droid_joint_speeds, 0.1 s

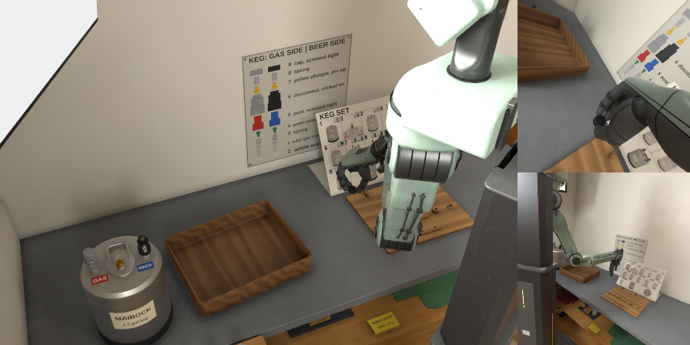R joints 61 18 86 34 -89 -67, 440 -402 913, 0 -1 -100, 99 16 0, 20, tips 19 34 148, 31 74 150, 8 72 149, -13 52 68. Torso joints 759. Base. Camera -234 819 2115, 51 -58 -64, -76 -64 -3

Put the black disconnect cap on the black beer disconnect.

[-0.39, -0.12, 0.34, 0.00, -0.22, 0.02, 0.95, 0.000, 0.000, 0.000, 0.000, 0.000, 0.000, 0.000, 0.000, 0.000, 0.000, 0.000, 0.000, 0.000, 0.000, 0.000, 0.00]
